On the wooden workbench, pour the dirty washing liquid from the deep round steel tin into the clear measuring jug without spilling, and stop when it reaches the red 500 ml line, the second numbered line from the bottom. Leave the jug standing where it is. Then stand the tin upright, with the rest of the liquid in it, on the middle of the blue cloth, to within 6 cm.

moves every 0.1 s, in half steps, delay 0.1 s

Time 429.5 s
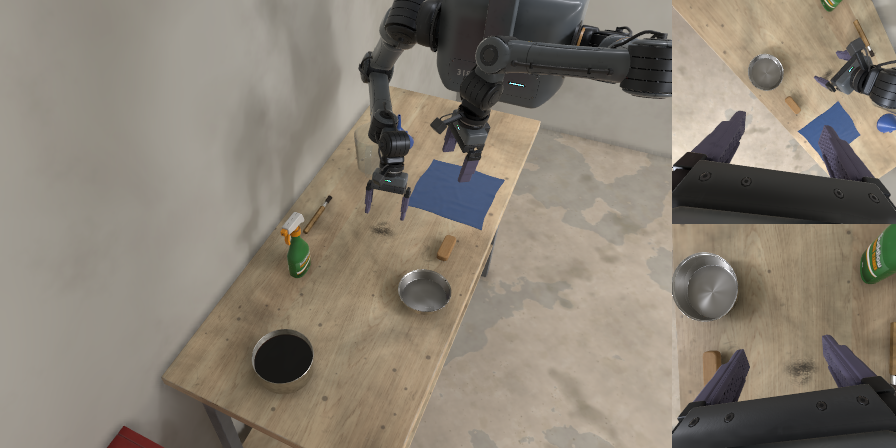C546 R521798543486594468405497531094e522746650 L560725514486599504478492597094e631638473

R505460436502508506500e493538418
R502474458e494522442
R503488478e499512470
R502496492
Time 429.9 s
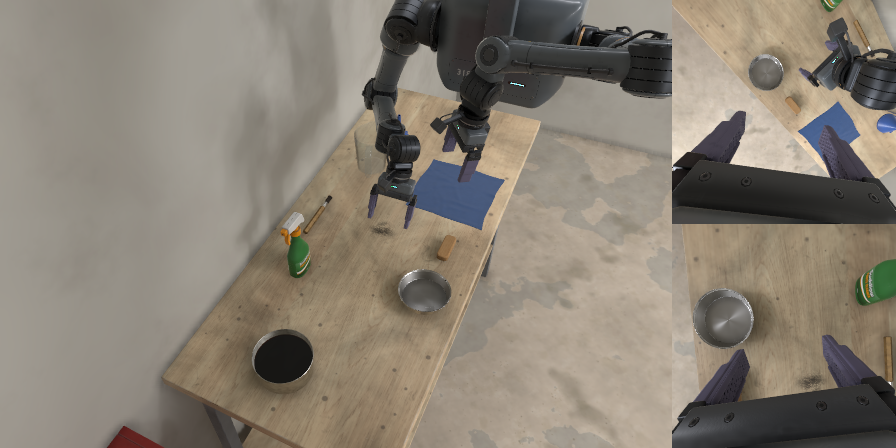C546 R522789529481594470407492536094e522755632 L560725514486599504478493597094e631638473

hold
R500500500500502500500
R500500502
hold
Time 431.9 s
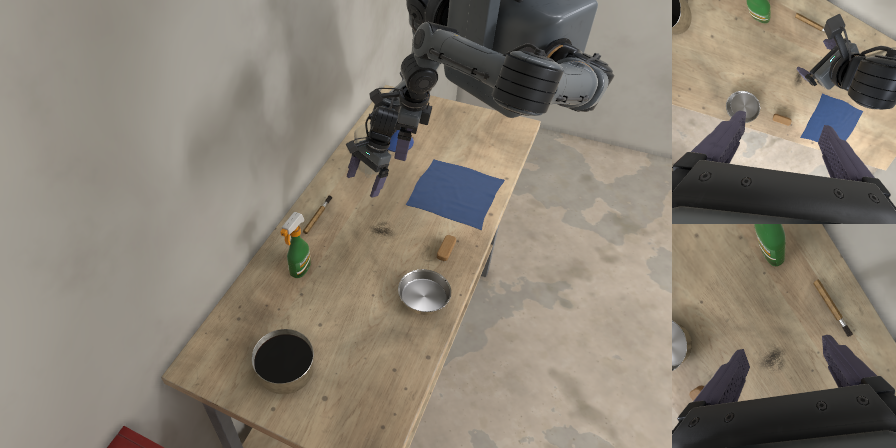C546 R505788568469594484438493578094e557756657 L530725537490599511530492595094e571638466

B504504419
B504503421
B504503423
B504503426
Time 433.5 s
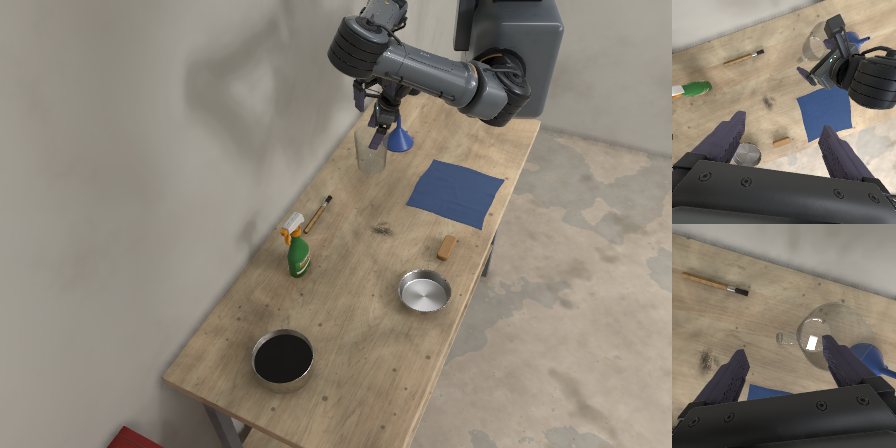C546 R515788623466594507501493600094e611756660 L515725583499599515583492556094e503638502

hold
hold
E508499
E528496
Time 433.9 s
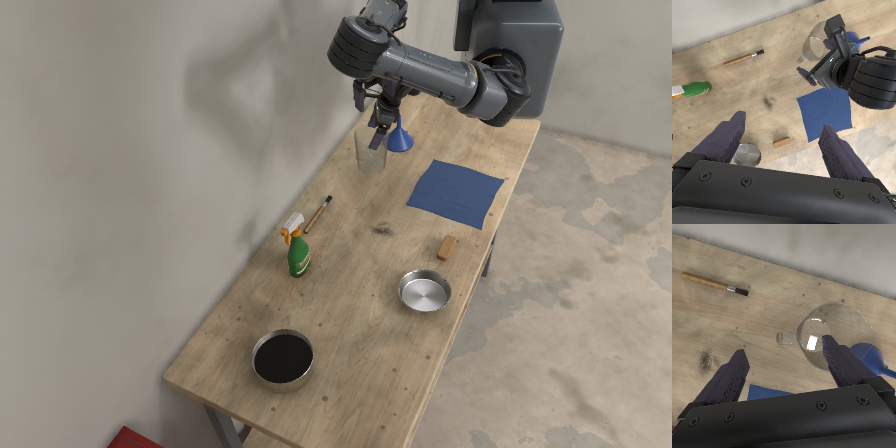C546 R515788623466594507501493600094e611756660 L515725583499599515583492556094e503638502

E557492
E588488
E617484
E638481
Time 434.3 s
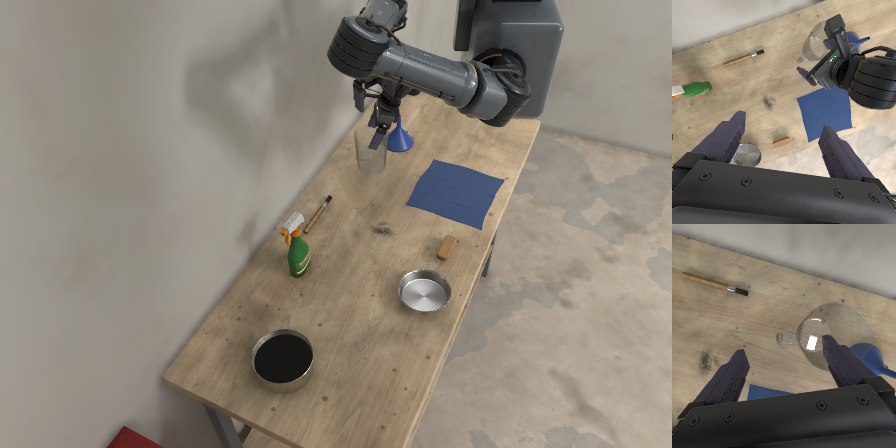C546 R515788623466594507501492600094e611756660 L515725583499599515583492556094e503638502

E652479
E656478
E650479
E635481
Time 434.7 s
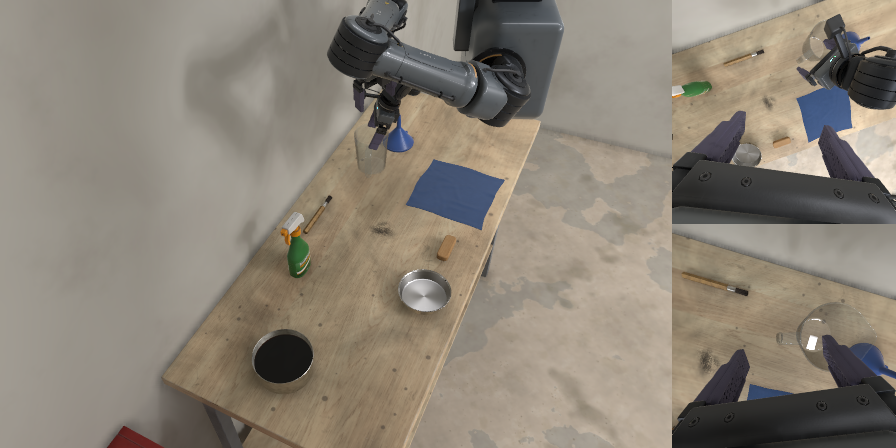C546 R515788623466594507501492600094e611756660 L515725583499599515583492556094e503638502

E612485
E582489
E548494
hold
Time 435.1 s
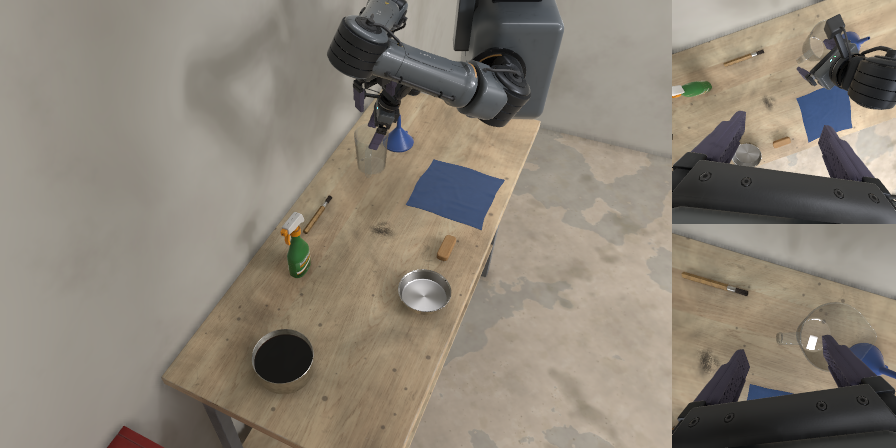C546 R515788623466594507501492600094e611756660 L515725583499599515583492556094e503638502

hold
hold
hold
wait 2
L499502496500498500460
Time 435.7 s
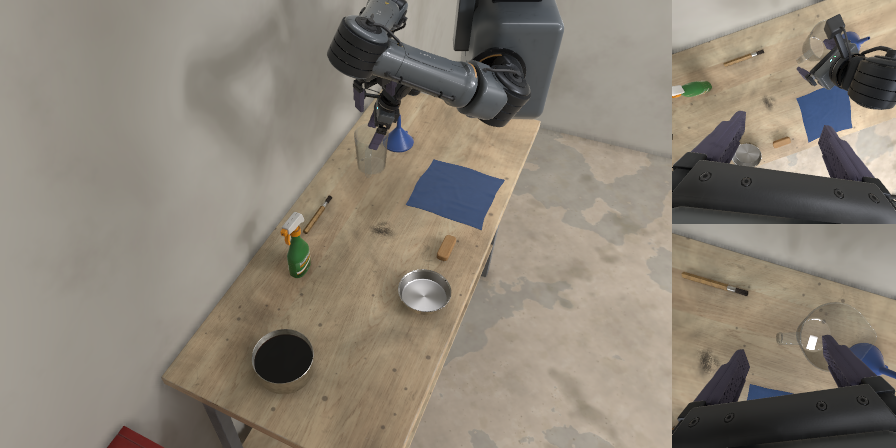C546 R515788623466594507501493600094e611756660 L515725583499599515583492556094e503638502

L496506489500496500460
L491516474500492500460
L487524454502486502500
L479536433502478502500
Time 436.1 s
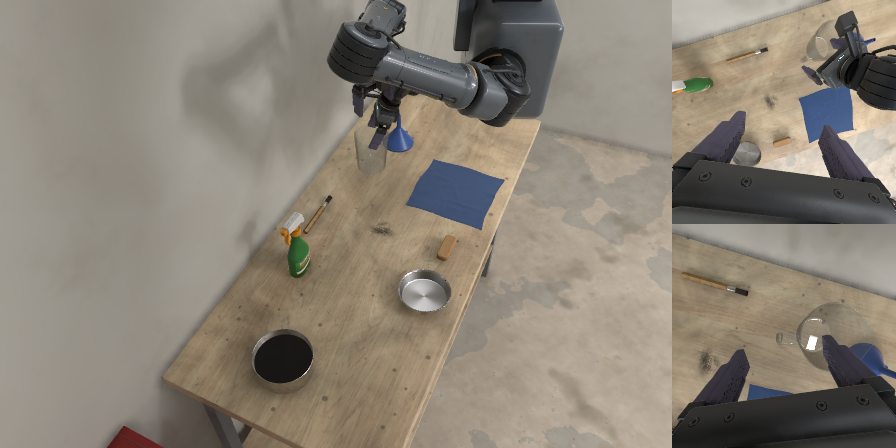C546 R515788623466594507501492600094e611756660 L514728579498599515580492560092e503640499

L473546419502474502460
L473548413501472504465
L473548411499472504500e520532418
L473548411499470504500e527532418
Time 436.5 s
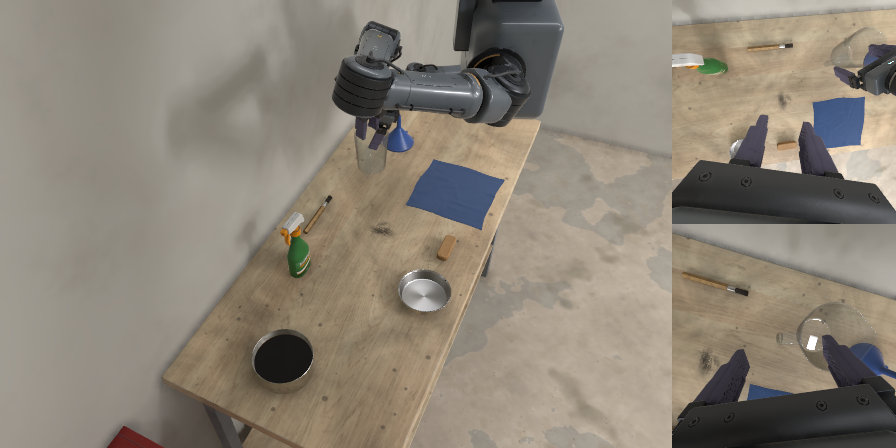C546 R515788623466594507501493600094e611756660 L508738561493599515567493574035e504647483

L473548411502470502500e533540417
L473546413502472502500e539540420
L474546417501474504500
L474548415499474504500
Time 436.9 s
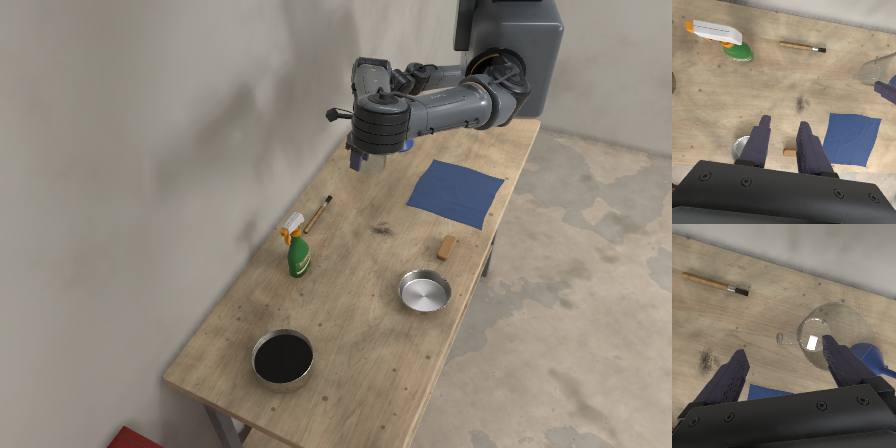C546 R515788623466594507501493600094e611756660 L502748542487598514549494587035e512656464

L473548411499472504500
L471548411501470504500
L473548411501470504500
L473548411502472502500
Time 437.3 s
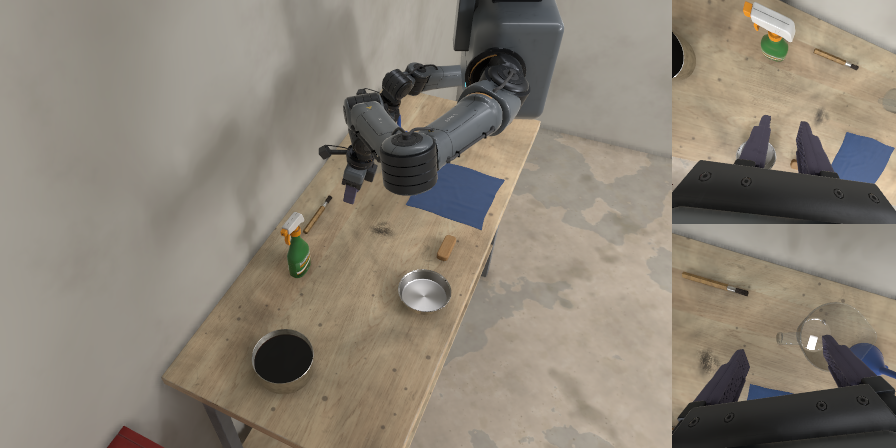C546 R515788623466594507501493600094e611756660 L496759522482598512529494596035e524666449

L471548411502472502500e562528457
L473546413501472504500
L474544415501474504500
L474546415501472504500
